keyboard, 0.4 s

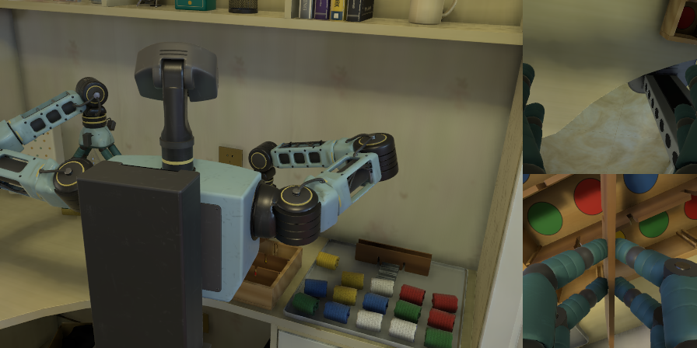R 5 672 1285, -7 99 8, -70 -11 71, 0, tips 19 -7 130, 19 7 131, -19 7 131, -19 -7 131. L -417 519 1284, 0 100 0, 97 0 -26, 112, tips 19 66 131, 19 -66 131, -19 -66 131, -19 66 131. Base. Camera 808, 1 37 93, 100 -3 0

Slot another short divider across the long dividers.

R> a82 w7 q15
